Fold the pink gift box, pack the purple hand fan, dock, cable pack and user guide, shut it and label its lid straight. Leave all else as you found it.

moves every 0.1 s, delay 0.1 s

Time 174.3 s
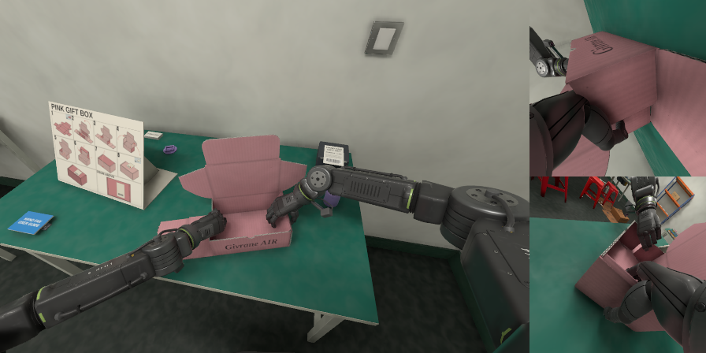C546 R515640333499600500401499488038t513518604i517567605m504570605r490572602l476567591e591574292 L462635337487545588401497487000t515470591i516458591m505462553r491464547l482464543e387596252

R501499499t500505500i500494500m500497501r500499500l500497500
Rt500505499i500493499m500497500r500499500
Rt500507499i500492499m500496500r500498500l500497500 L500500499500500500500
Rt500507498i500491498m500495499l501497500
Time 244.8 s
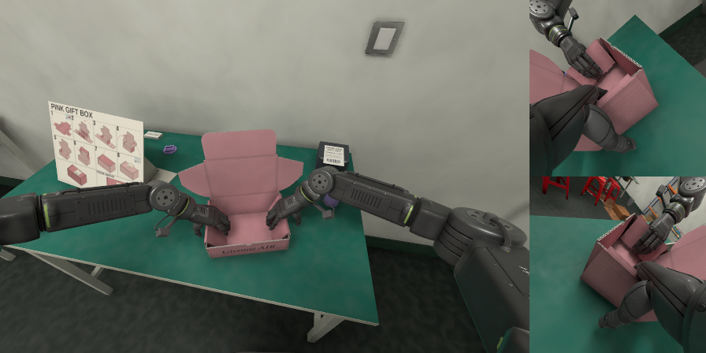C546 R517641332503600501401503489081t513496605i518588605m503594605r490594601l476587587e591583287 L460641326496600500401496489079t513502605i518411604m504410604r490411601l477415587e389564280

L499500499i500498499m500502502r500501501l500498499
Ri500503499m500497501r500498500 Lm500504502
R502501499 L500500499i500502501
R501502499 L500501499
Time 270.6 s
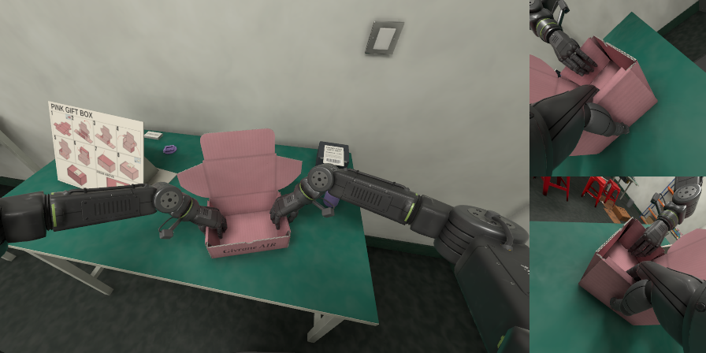C546 R516639332503600501401503488017t511535603i521564608m502565611r486563606l475577591e591582288 L461644326494600501401494490020t512473607i519440609m501441609r488443603l476446592e391565282

Rt503513495
Ri498492499m501491498r502486498
Ri498494499m501493498
hold
Ri498495499
hold
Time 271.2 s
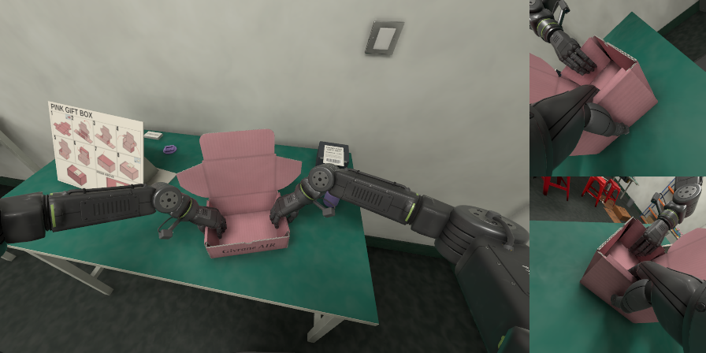C546 R516639332503600501401503488016t512539602i518567607m503568610r488566605l476577591e591582288 L460644326495600501401495490020t512473607i519440609m501441609r488443603l476446592e391565281

hold
R503500500500501502500
R504500500500501504500
R504499500499501506500
R504499500499501506500
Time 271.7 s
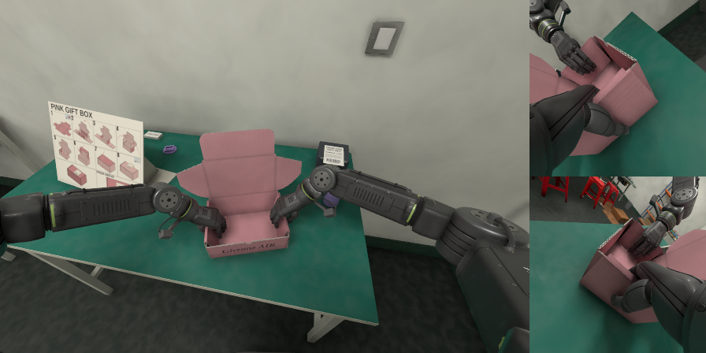C546 R516639332499600500401499488015t512540602i517567607m503568610r488566605l476577591e592583287 L460644326495600501401495490020t512473607i519440609m501441609r488443603l476446592e391565281

R504499500499501507500
R504499500500501507500
R504499500499501507500
R504499500499501507500
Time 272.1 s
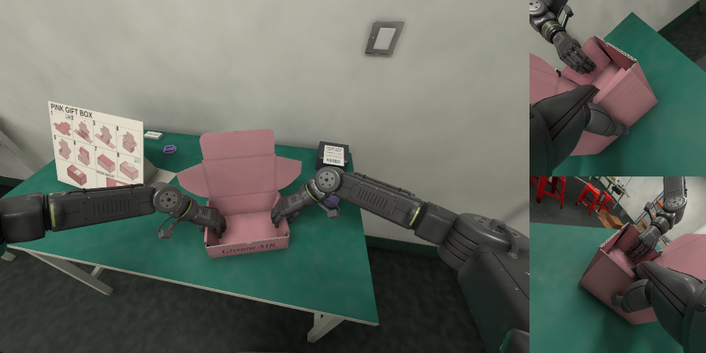C546 R516639332490600499401490488015t512540602i517567607m503567610r488566606l476577591e593585285 L460644326495600501401495490020t512473607i519440609m501441609r488443603l476446592e391565281

Ri498496499m501494498
Rm501496498
Ri498497499l500498501
Rr501487498
Ri498497499
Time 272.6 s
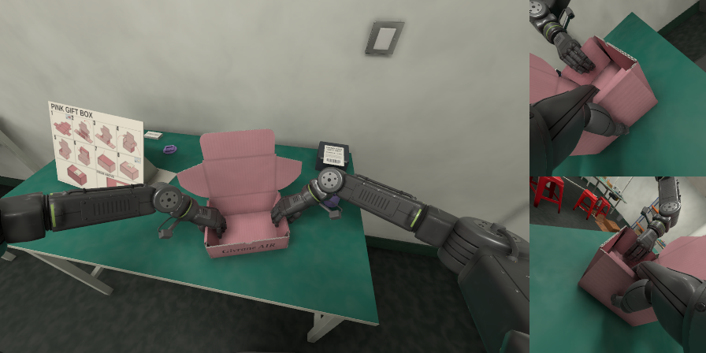C546 R516639332487599498402487488015t512539602i514567606m504567608r488566606l476578591e594586284 L460644326495600501401495490020t512473607i519440609m501441609r488443603l476446592e391565281

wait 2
Rt498493502i500507500m500507500r500507500l500505498
Rt497488503i500505501m500517500r499515500l500509496
Rt496483504i499510500m501517500r500517499l501509495
R502499500t499492502i499509499m501517498r500517497l502508495 Lm501512497
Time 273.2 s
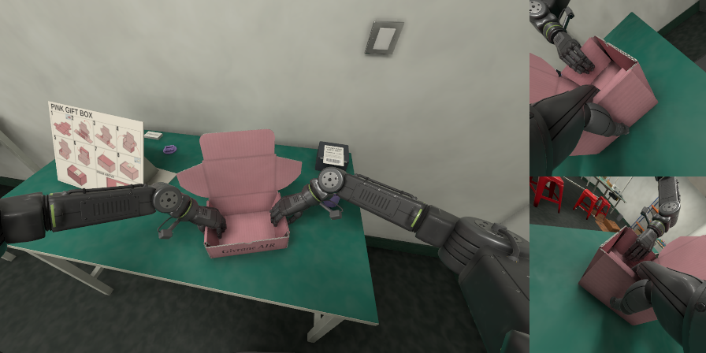C546 R517639332487599499402487488035t510530604i514575606m504581609r487579606l476586587e594586284 L460644326495600501401495490020t512473607i519440609m501441609r488443603l475446592e390565281

Rt501502500i498510499m500512499r499513497l501507495 Lm501512498
Rt502507499i498507499m500507500r499507499l500505497 Lm501511498
Rt501506498m500502500l497504497 Lm500511498
Rt500504499i499504499r499501501l495502498 Lm500511498
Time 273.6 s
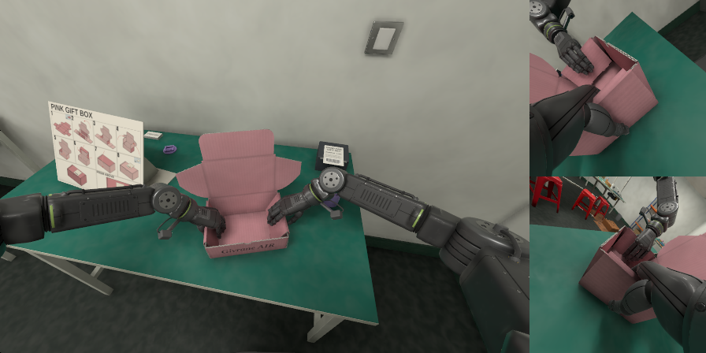C546 R517639332487599499402487489045t511532604i513586605m504593608r487591604l476591583e594586284 L460644326495600501401495490021t512474607i519440609m501441610r488443603l475446592e390565281

Rt500502499i499505498m500498500l494500500 Li500508499
Ri500506498l495498501
Rr500499500l497498502
Ri500501500
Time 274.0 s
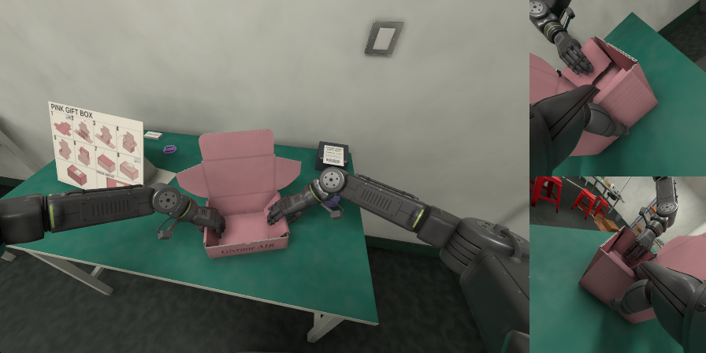C546 R517639332486599499402486489045t511534603i513591603m503592607r487591604l471589585e594586284 L460644326495600501401495490021t511474607i519440609m500441610r488443603l475446592e390565281

Ri500499500
Rm501498501
Ri500499500l499499501
R497501499500500497500i500497501l498498501e497495505 L498502499
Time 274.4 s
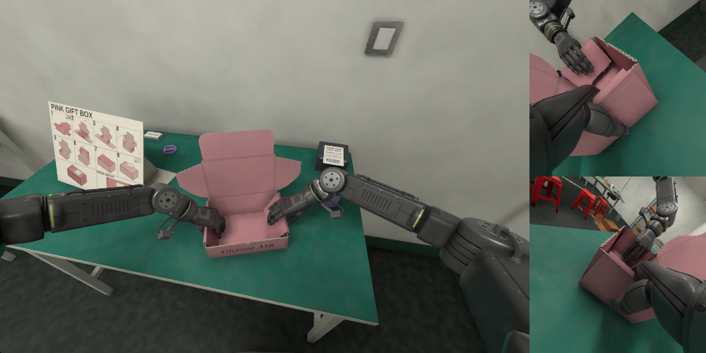C546 R517639332486599499402486489045t511534603i513590603m503592608r487591604l471589585e594586284 L460644326495600501401495490021t511474607i519441609m500441610r488443603l475446592e390565281

R495502499501500493500i500496501 L499502499
R494503499501500490500i500496501
R494503499501500490500i500495502 L499501500
R494503498501500490500i499493502
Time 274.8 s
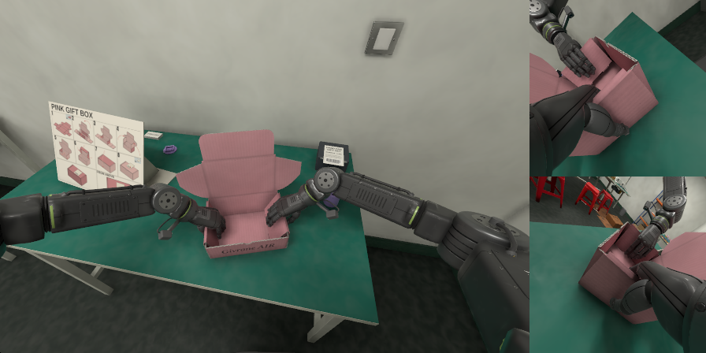C546 R516640332496600500401496489042t511534603i514587604m504591608r487591604l470585587e592584287 L460644326496600501401496490021t511474607i519441609m500441610r488444603l475446592e390565281

R494502498501500490500i499493502
R496501499501500493500i499493502
Ri499493502
Rt501501500i500495501
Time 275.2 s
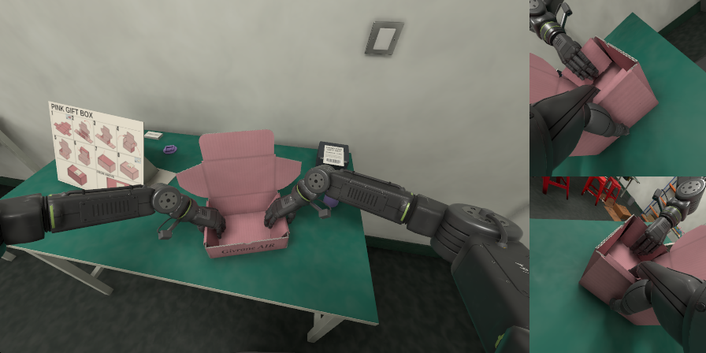C546 R514640332505600501401505489040t511533603i513580606m504591608r487591604l470585587e590582289 L460644326496600501401496490021t511474607i519441609m500441610r488444603l475447592e390565281

Rt502501500i500502500
Rt503503499i501511497
Rt504505498i506506498m499500498r502504497l505497502
Rt504506497i509505498m499491500r502497500l507490504
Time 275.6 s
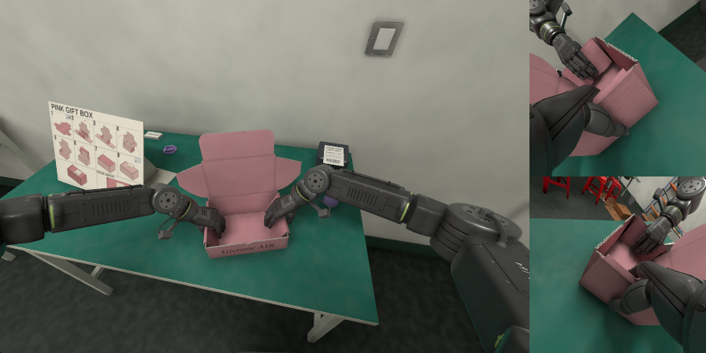C546 R514640332505600501401505489042t513533603i514586605m504591608r487591604l470585588e590582289 L460644326496600501401496490021t511474607i519441609m500442610r488444603l475447592e390565281

Rt503507497i509501500m499489501r502495501
Rt503507496i508493501m500488500r501491502
Rt503508497i500490502m500486500
Ri496492501m500486499r500495500l500505498
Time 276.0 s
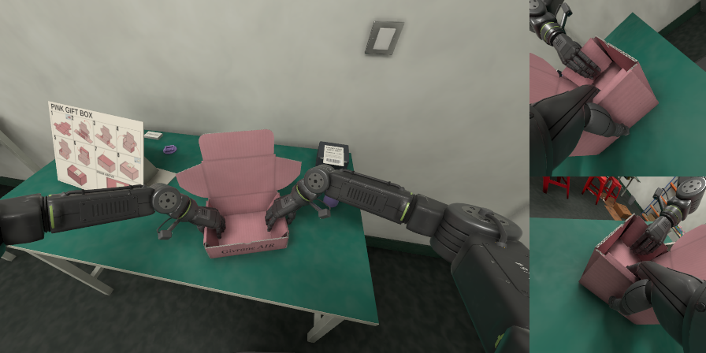C546 R515640332505600501401505489032t514535602i524581606m503578608r489584605l477573592e590582289 L460644326496600501401496490021t511475607i519441609m500442610r488444603l475447592e390565281

Ri494493500m501485498r500496500l500503499
Rt503506499i496495500r500496499l500502499
Ri498494499m501495497r500496499
Rt502505499m500501497r500496499
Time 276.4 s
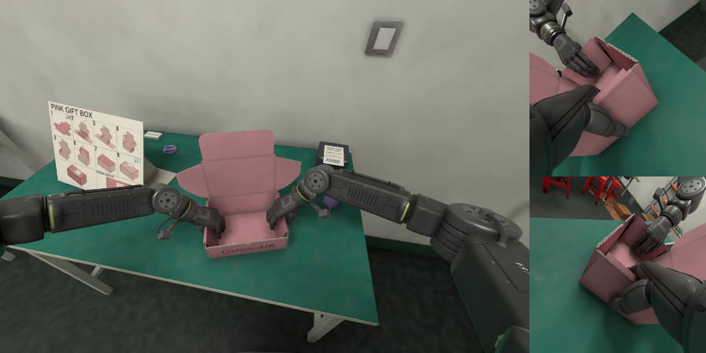C546 R515640332505600501401505489022t514535603i518573606m504566606r489579604l478573592e590582289 L460644326496600501401496490021t511475607i519441609m500442610r488444603l475447592e390565281

Rt501504500m499506497r500495499
hold
hold
Rt499498500m500499502r500497499
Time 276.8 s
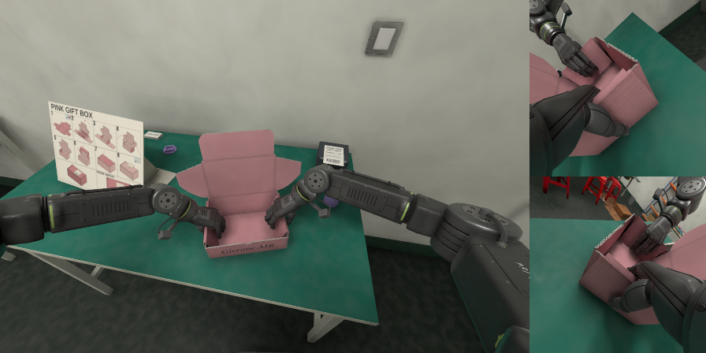C546 R514640332505600501401505489025t514535604i518572605m503572603r489574603l478572592e590582289 L460644326496600501401496490021t511475607i519441609m500442610r488444603l475447592e390565281

Rt499497499i500498501
Rt504520488i500489500m500491502r500488499l495503499
R500500499t505523488i502493502m499492503r499490501l497489502
Ri502484498m500485496r499484497l497489502
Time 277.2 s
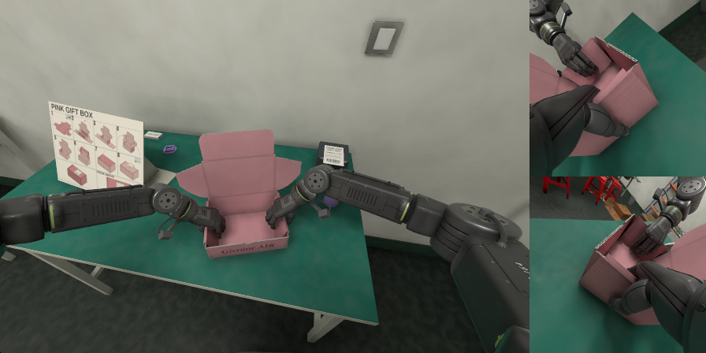C546 R515641332505600501401505489016t514537602i518566606m503567606r489566602l475570593e590582289 L460644326496600501401496490021t511475607i519441609m500442610r488444603l476447592e390565281

Ri502484497m500485495r500485496l497490502
Ri501484497m501485495r500485496l495497500
Ri500484496m501485494r501485495l494501500
Ri499485496m501486494r501486495
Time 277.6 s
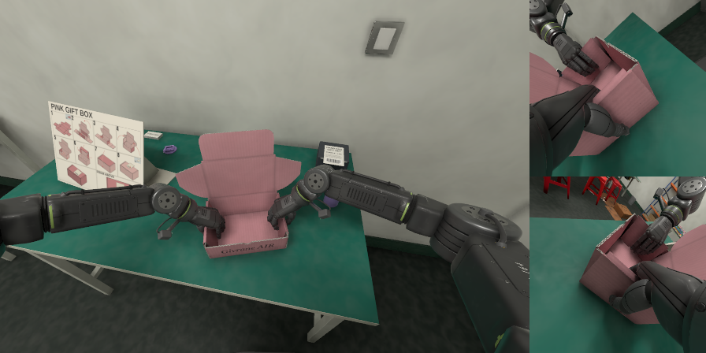C546 R514641332505600501401505488009t515536602i521558605m503558604r487558601l472559595e590582289 L460644326496600501401496490020t511475607i519442609m500442610r488445603l476447592e390565281

Rt504520489m501486494r502486495l497502500
Rt504521488i498489496m501486493r502488495
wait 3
L499502499
hold
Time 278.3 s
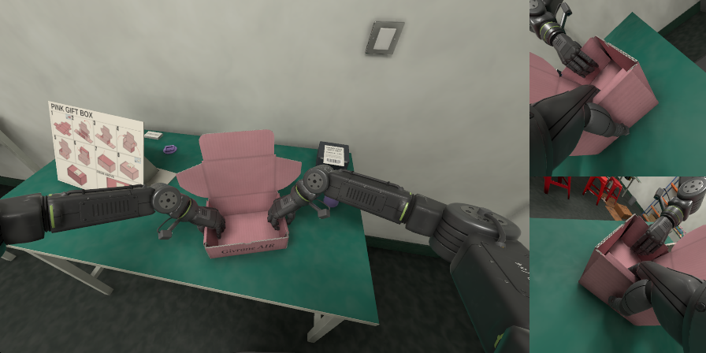C546 R514641332505600500401505488008t515534602i522555605m504555603r487555600l469561595e590582289 L460644326495600501401495490019t511474607i519442609m500442610r488445603l476447592e390565281

hold
L498501499t498512500i501488500m499487501r500489500l499487500
Lt498514498i500486500m500489500r501487501l502489501
Lt500506496i498492499m503492498r503486501l501485500
Lt500505495i498492499m506492498r504485500l504493499
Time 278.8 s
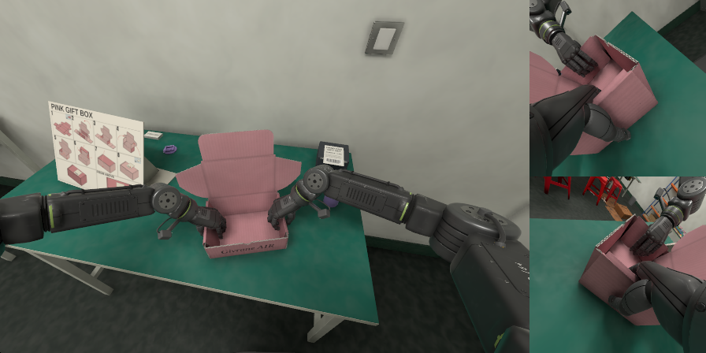C546 R514640332505600501401505488007t515535602i522555604m504555603r487555600l469561595e590582289 L460644326494600501401494489040t510484605i519430609m501432610r489433604l476435593e390565281

Lt502495495i499493499m507492497r501489498l501494500
Lt502494497i501493499m503493497r498495499
Li502493499m498498499r497501499l499498500
Lt501496499i503493499m495501500l498495499
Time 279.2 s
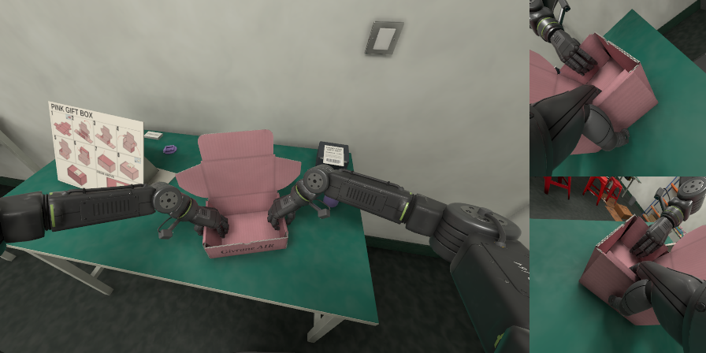C546 R514640332505600500401505488007t515535602i522555604m504555603r487555600l469561595e590582289 L460644326493600500401493489040t512478601i518427608m506425607r489424602l477429593e391564282

Lt501497498i503493499m496502501
Lt501497497i502493498m497503500
Lt501497497i499499500m498505501
Lt501497497i498502500m498507501
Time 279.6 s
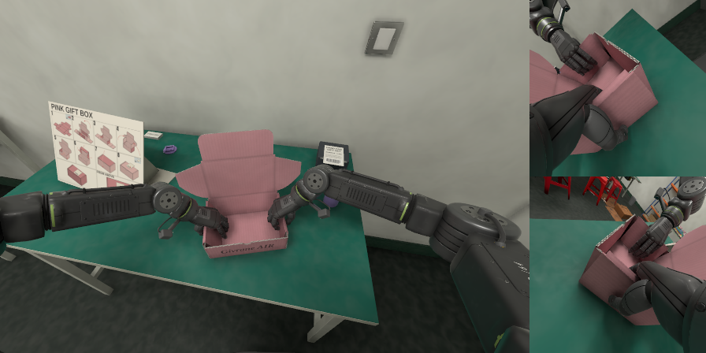C546 R514640332505600500401505488007t515535602i522555604m504555603r487555600l469561595e590582289 L460644326493600500401493489039t513475598i520420607m501426608r489425602l476424592e391564282

Lt501497497m499507501
Li499503500m500506500
Lt500498498i499506500m501503499
L500498499m502499498
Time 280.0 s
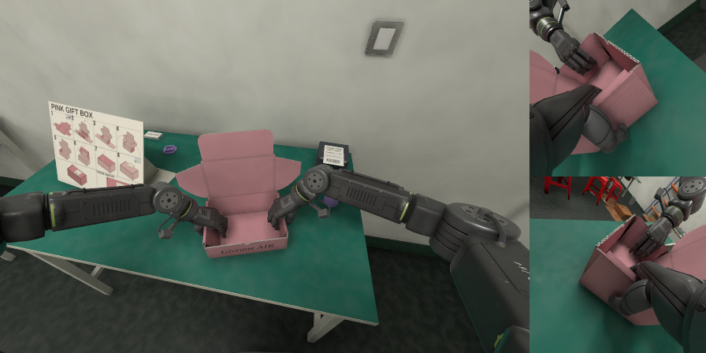C546 R514640332505600500401505488007t515535602i522555604m504555603r487554600l469561595e590582289 L459644326492600500401492489033t514473596i519425607m500431609r488425602l476424592e391564282

L499496499m503496498
L498493499499500498500m504493498
L498492498
L498492498t500498498i501501500m498500501
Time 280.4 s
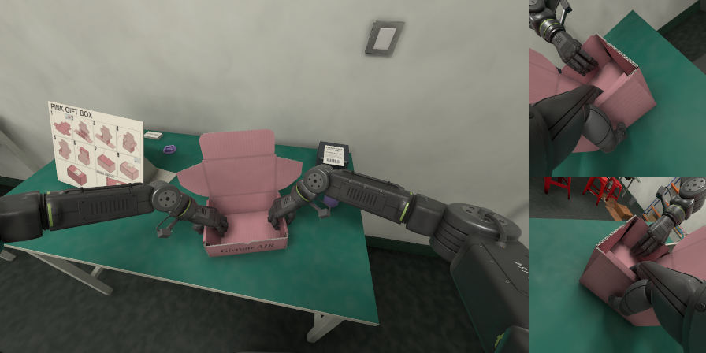C546 R514640332505600500401505488007t516535602i522556605m504554602r488552599l469561595e590582289 L459642326494600500401494489034t513472595i518428607m504425606r489425602l476424592e390564280

L499492498i501502501
Rr501492496 Lt501497497i501503501
Rr501491496 L500496499i501504501m499503501
Rr502491495 Lm500504501
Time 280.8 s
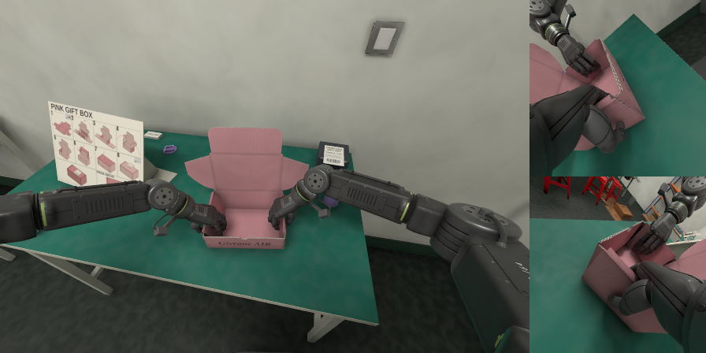C546 R514640332505600500401505488007t517535602i522556605m504553602r487550598l469561595e590582289 L459641325494600499401494489030t514471593i519429608m501426608r489425602l476424592e389563280

Rr502491495 Li500502500m500505501
Li498498499
Li498496499m500503500
Lt499504503i498493498m500495500r501492500l501494497
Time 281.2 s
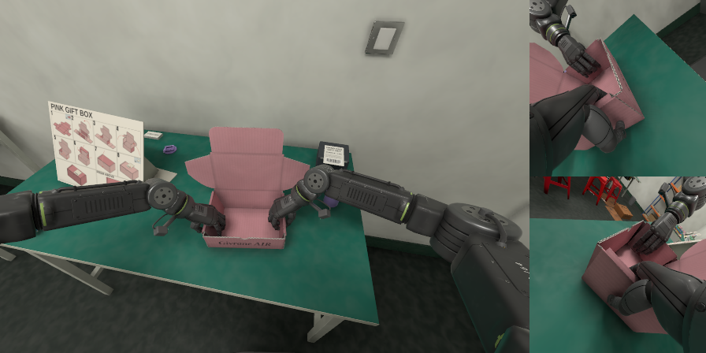C546 R514640332505600500401505488007t517535602i522556604m504553602r487549598l469561595e590582289 L458640325494600499401494489028t514470593i518429608m501429609r489425602l476424592e389563280

Lt497514509i500483497m499483499r501489499l501491496
Lt497516509i500486498m500483499r501490499l501491496
Lt497517507m502483497r500492499l500492496
Lt498508505i500493498m505484496r500495500l499493496
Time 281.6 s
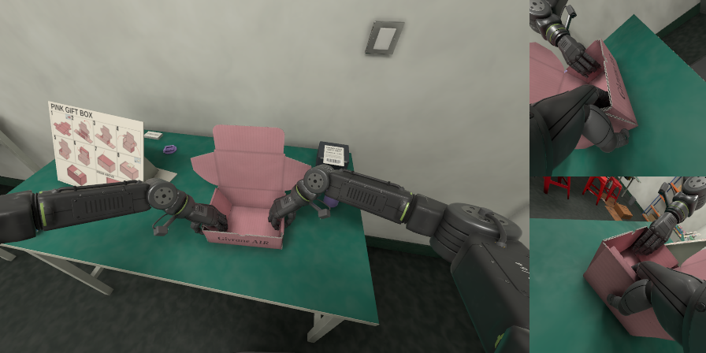C546 R514640332505600500401505488006t519535602i522556605m504552602r488547597l469561595e590582289 L459640325494600499401494489061t511485602i518413605m501411608r489414601l477415588e389563280

Lt499503503m503488495r500496500
Lt500499502m500498499r500497501
Lm498505501
Lm498507502r501499501
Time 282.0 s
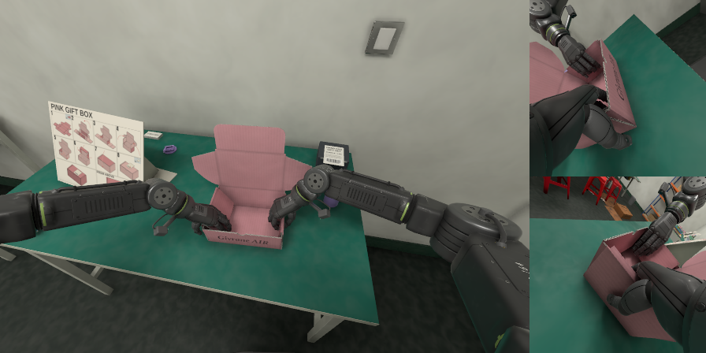C546 R514640332505600500401505489006t519535602i522556605m504552602r488547597l469561595e590582289 L458640325494600499401494489070t510489605i518409604m503404605r489408602l476412586e389563280

Lt500499500r501498500
hold
Lr500499499
Lm500502501r499501500
Lm500503501
Ri496493500m500501500r499507501 Lm500504501
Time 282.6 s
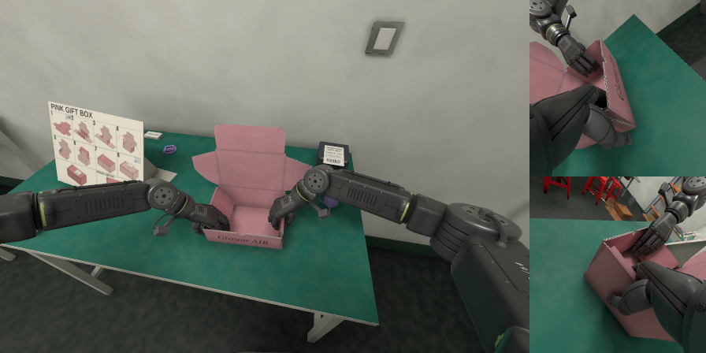C546 R514640332505600500401505489006t519535602i522556605m504552602r488547597l469561595e590582289 L458640325494600499401494489067t510487605i518409604m502407606r490407601l476412585e389563280

Ri495493500m500502500r499511502 Lm500505501
Rm500502500r500511502
Rt500517491i498488498m500498499r500508501 Lm501502500
Rt501515492i499487498m500493498r500499500 Lm501499499
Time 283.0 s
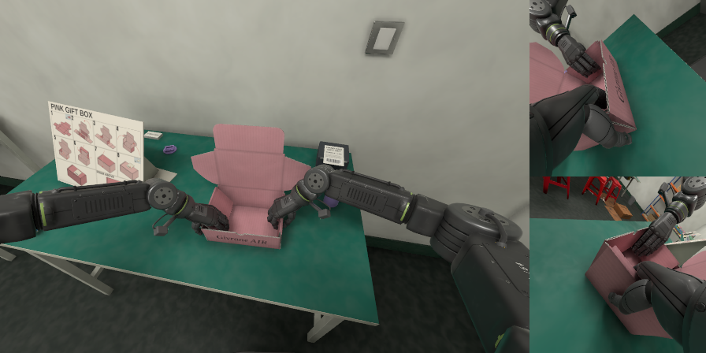C546 R514640332505600501401505489007t518539601i517561607m504557603r487558599l469561595e590582289 L458640325494600499401494489065t510487605i518409604m502411607r489407602l476412585e389563280

Rm501492498r500495499 Lm501496499
Rt500515492i498488498 Lm501493498
Lm500493499
Lm499496499
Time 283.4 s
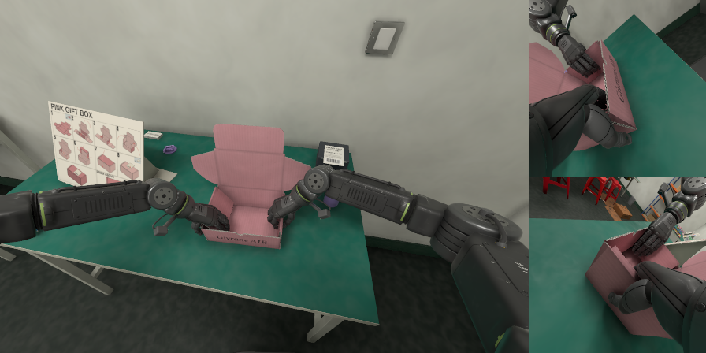C546 R514640332505600501401505489006t518538601i516559607m504556603r487554598l469561595e590582289 L459640325494600499401494489067t510487605i518409604m503406605r489407602l476412585e389563280

Lm499502501r500501500
Lm499504501r500502499
Lm500504501
hold
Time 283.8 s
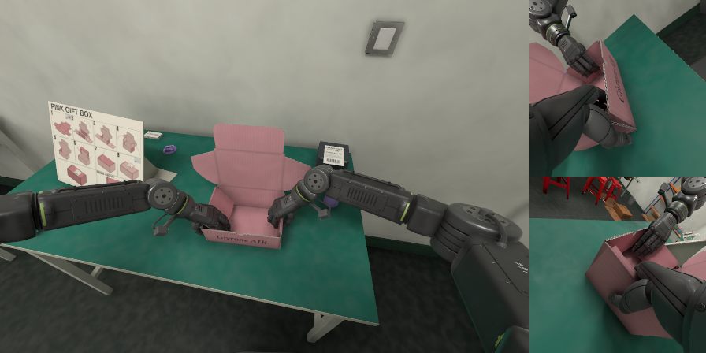C546 R514640332505600501401505489006t518539601i516559607m504556603r487554598l469561595e590582289 L458640325494600499401494489067t510487605i518409604m502406606r489408601l476412585e389563280

hold
R500500499500504500500 L500500505500503499500m500503501r501500501
R500500499500508500500 L500500512500506499500m500504501r501501502
R501500499500511500500 L500499517500509500500m500505501r500500502
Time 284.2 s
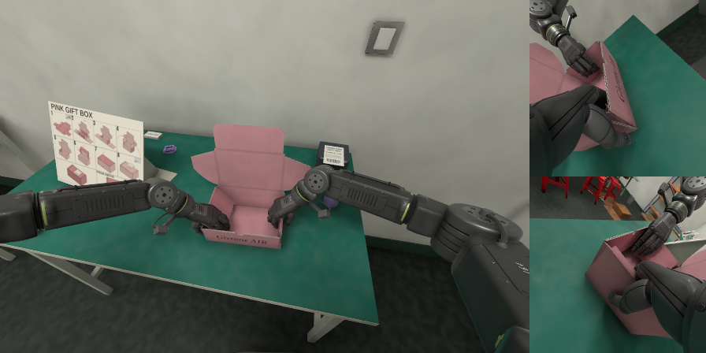C546 R514640332505600500400505493006t517538601i516559607m504556603r487554598l469561595e590582289 L458640327495600500400495492066t510487605i518409604m503408606r490408601l476412585e390564281

R501500499500512499500 L500499517500510500500m499504501r500499500
R501499498500512500500i499491499r500499500 L500499517500510500500m499503500
R501499498500511500500i498492499r500498500 L500499517501510500500m499500500
R500500498500511500500r500496500 L500500517501510501500m499498499
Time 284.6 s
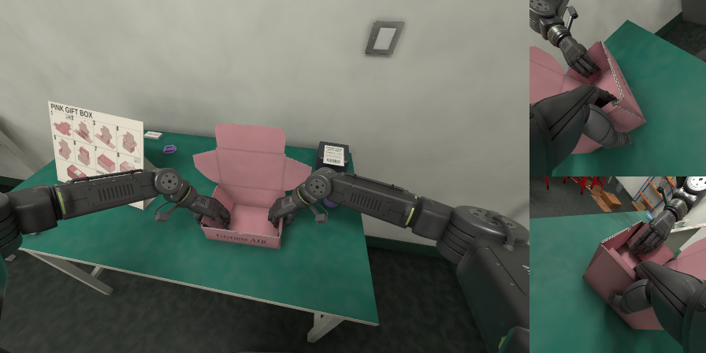C546 R514640332505600500400505507006t516538602i515558607m505556603r487555598l469561595e593582287 L458640334495600500400495505065t510487605i518409604m502411607r490407601l476412585e394566285

R501500499500511500500i498492499r500495500 L500500516501509501500m500495499e516502514
R500500499500508500500r501494499 L500499511500506500500m500494499
R501500499 Lm501495499
Lm501499500
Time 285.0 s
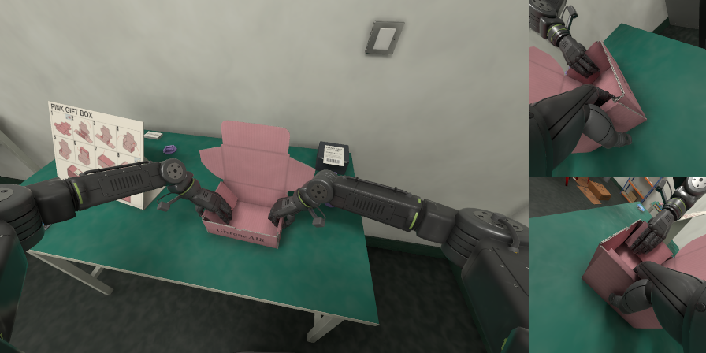C546 R514641332505600499401505516006t516538602i513557608m504556603r486554599l469561595e594582286 L458640338495600501401495513068t510488605i518409603m502404605r490407601l476412585e398567288

L500500499m501502501
Lm500504501
hold
L499499502500501501500m500505501
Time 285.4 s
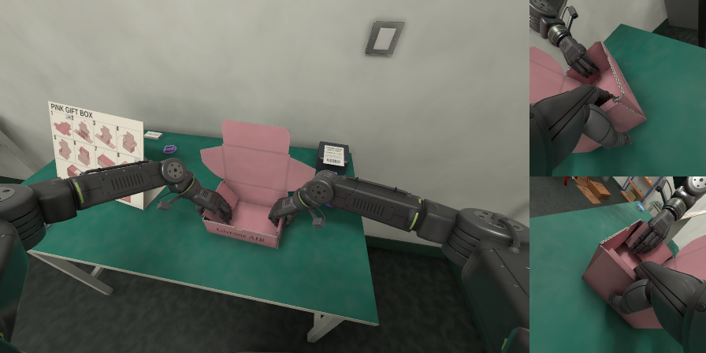C546 R514641332505600499401505516006t516538602i513557608m504556603r487554599l469561595e594582286 L458640339495600501401495513067t510487605i518409603m502406606r490407601l476412585e398567288

L498499504500503501500m500506501
L497499507500504500500m500508501
L497500506500504500500m499507500
L497499505501503500500m499505500
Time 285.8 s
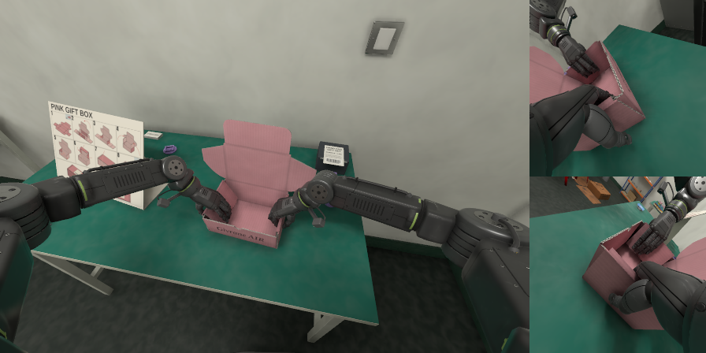C546 R514641332505600499401505516006t516538602i513557608m504556603r487553599l469561595e594582286 L457640341495600500402495517065t510487605i518409603m502412606r490407601l476412585e400568289

Lm499500500
Lm500495500
L500499499500500500500m500493500
Lm501492499
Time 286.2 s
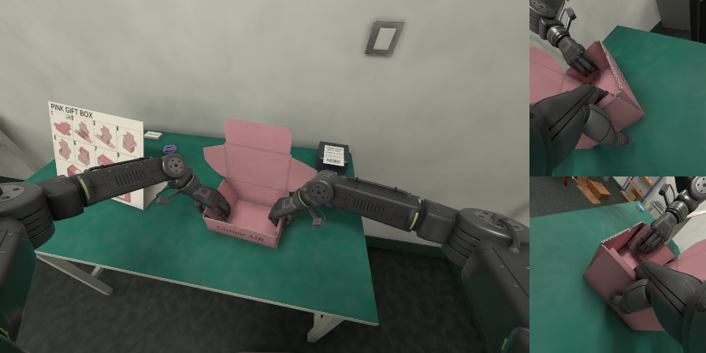C546 R514641332505600499401505516006t516538602i513557608m504556603r487553599l469561595e594582286 L457640341495600501402495518067t510488605i518409603m502408606r490407601l476412585e401568290

Lm501493499
Lt502490499i500505501m502497498r500506501l500504502
Lt503482499i501504501m501509501r499512503l500512506
Lm500516503r499513503l501512506
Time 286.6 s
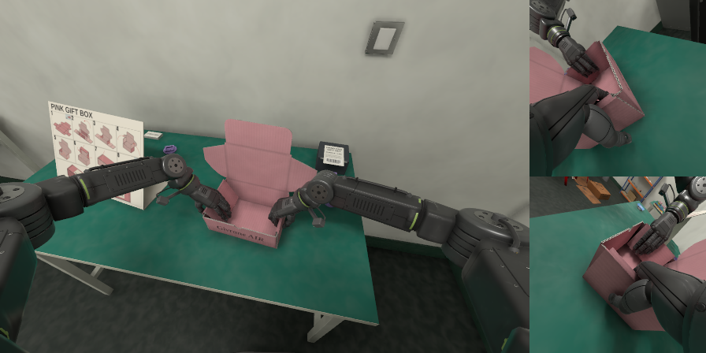C546 R514641332505600499401505516006t516538602i513557608m504556603r487553599l469561595e594582286 L457640341495600501402495519059t511480605i518413605m503404605r490412602l477417588e401568290

Li502497499m500517503r500512501
Lm500513500r500511501l501506502
Lt500498500r500510500l501506502
Lm500505498r500510499l500502501
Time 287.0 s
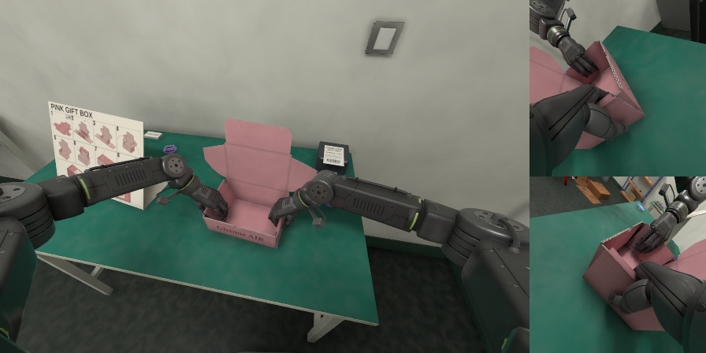C546 R514641331505600499401505516006t516538602i513557608m504556603r487553599l469561595e594582286 L457640341495600501402495519040t513470604i519413605m503423607r489423604l477426592e401568290

Li500498499m500504498r500507499l500499500
Lm500503499r501503498
Lr501501498l499498499
Lr501499497
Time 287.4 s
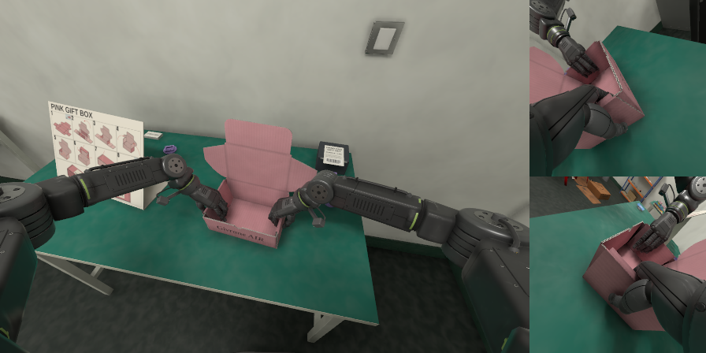C546 R514641331505600499401505516006t516538602i513557608m504556603r487553599l469561595e594582286 L457640341495600501402495519036t513469604i519414605m503426605r490428602l477426592e401568290

Lr501498498
Ll500499500
Lm500501500r500498501
Lm500502500r499500502
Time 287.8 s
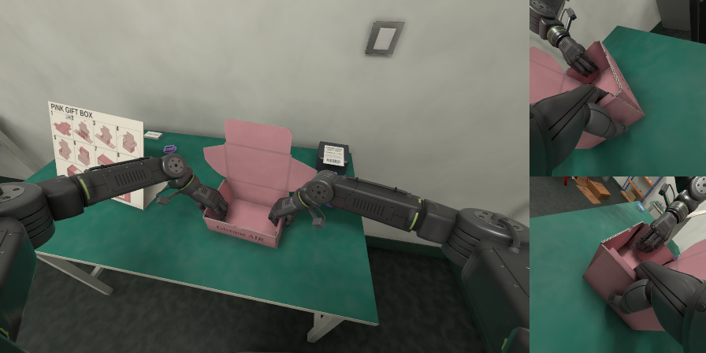C546 R514641332505600499401505516006t516538602i513557608m504556603r487553599l469561595e594582286 L457640341495600501402495519037t513469604i519414605m503426605r490425600l477424592e401568290

Lt502490497i500495498m500501500r499509502l498500500
Lt504479492i499502501m500505500r498510502l497504501
Lt504481492i500517503m500512500r497512501l497503501
Lt505476486i501517503r496513500l497501500
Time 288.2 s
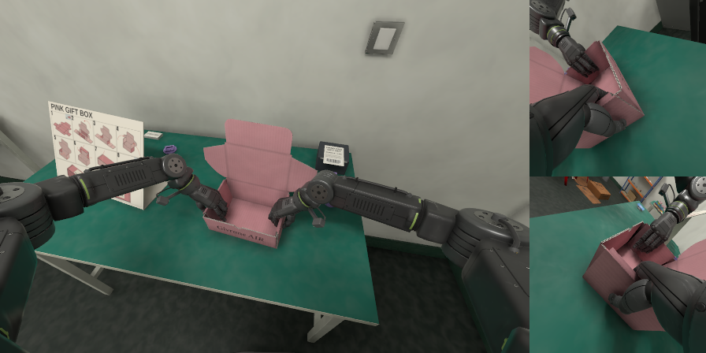C546 R515641331505600499401505516006t516538602i513557607m504555603r487552599l469561595e594582286 L457640341495600501402495519025t514461602i519417606m503431606r488432603l475429593e401568290

Lt506473483i501517502r497514499l496495499
Lt506471482i500517500r499515497l496495499
Li499517499r501515497
Li499517498m500504500l499500500
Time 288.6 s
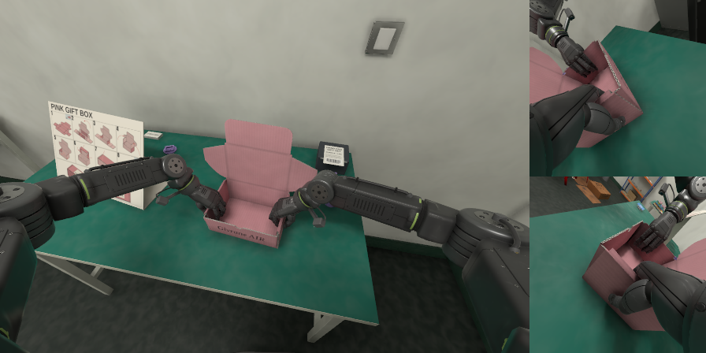C546 R515641332505600499402505517005t516537602i513556607m504554603r487552599l469561595e594582286 L456641341494600501402494520008t515458602i519439608m503437606r484438603l471425592e401568290

Lt505474483i498516497m500507499r502513497l501503501
Li498516496r502511497
hold
Li499516496l499500500
Ll498498499
hold
R499499499501502500500r500502499 L502499499500500499500l498497499
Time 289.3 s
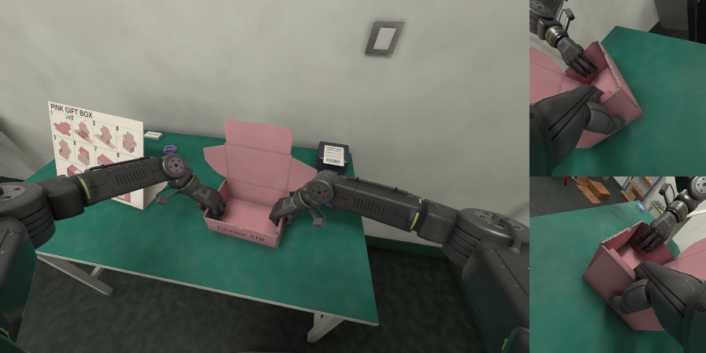C546 R515641332505600499402505517005t516538602i513555607m504554603r487552599l469561595e594582286 L457641341494600501402494520005t514459602i519443608m503441606r485440603l470427592e401568290

R498500499501508500500t501511495i500497500m500497499 L504500498500505500500t503483491i499509498r501506499
R497501499500513500500r501503499 L506501498500509500500l497496499
R497503499500511500500 L506503498500508500500r501505499
R498505499i500497499 L506506498t503481490m500501500r501503499
